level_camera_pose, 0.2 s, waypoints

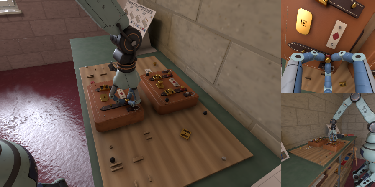R -39 427 476, 0 100 1, 97 0 24, 19, tips 0 -18 133, 15 9 133, -15 9 132. Base. Camera 503, 2 63 78, 100 -3 0
R490607369500600501597500524019t500500500i500500500m500500500 B500500500

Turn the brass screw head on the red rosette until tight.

R490607369500600501598500520011t500505500i496497500m504498500
